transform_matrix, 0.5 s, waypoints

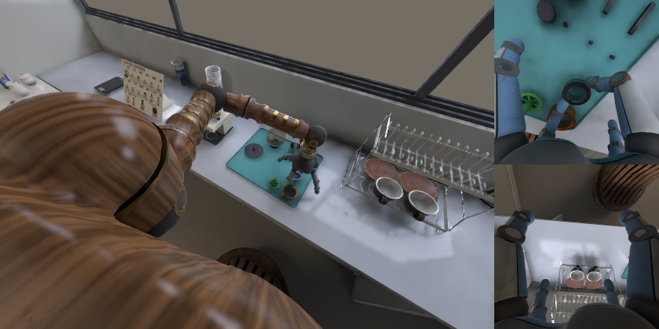R 365 -470 1302, 0 0 -100, 61 79 0, 195, tips 0 -110 179, 109 0 179, 0 109 179, -109 0 179. L 605 85 921, 0 0 -100, 97 -25 0, 51, tips 0 35 178, 124 0 173, 0 -36 178, -124 0 173. Base. Camera 95 39 1655, 47 33 -82, 57 -82 0
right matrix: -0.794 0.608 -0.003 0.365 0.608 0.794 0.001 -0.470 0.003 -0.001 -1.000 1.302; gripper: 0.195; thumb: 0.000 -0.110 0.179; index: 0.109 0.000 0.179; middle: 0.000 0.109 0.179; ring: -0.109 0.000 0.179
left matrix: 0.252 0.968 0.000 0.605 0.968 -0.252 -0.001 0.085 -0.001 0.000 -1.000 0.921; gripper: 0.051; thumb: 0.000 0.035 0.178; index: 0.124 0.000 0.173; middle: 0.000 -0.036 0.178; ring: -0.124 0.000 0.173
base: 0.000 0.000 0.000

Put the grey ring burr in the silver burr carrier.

right matrix: -0.794 0.608 -0.002 0.365 0.608 0.794 0.000 -0.470 0.002 -0.002 -1.000 1.302
left matrix: 0.251 0.968 -0.002 0.604 0.968 -0.251 -0.001 0.085 -0.001 -0.001 -1.000 0.941; gripper: 0.037; thumb: 0.000 0.021 0.172; index: 0.116 0.000 0.177; middle: 0.000 -0.017 0.170; ring: -0.117 0.000 0.177
